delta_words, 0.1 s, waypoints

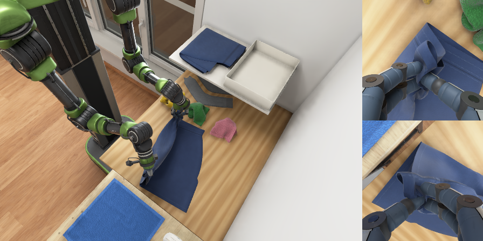R -96 1020 354, 0 100 0, -32 0 95, 0, tips 0 -5 145, 12 6 147, -12 8 147. L 42 1104 703, -10 99 4, 100 10 0, 0, tips 0 5 143, 12 -9 146, -12 -8 146. Base. Camera 1241, 4 85 52, 100 -5 0

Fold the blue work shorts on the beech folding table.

R right 33 down 18 near 17 ccw 3t500529480i500473485m500475486 L right 19 down 7 near 9 tipaway 1 cw 1 tipleft 3t500474483i500523488m500525486 B500500500
